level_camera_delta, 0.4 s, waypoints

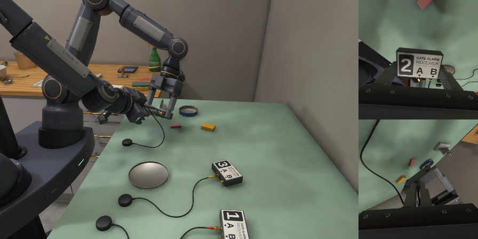R -90 346 734, 52 50 69, -50 -48 72, 8. L -72 360 762, -31 86 -40, 79 0 -61, 84. Camera 467, 0 46 89, 100 -1 0

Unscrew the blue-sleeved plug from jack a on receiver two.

R499499500465467455492 L501500501500500500488
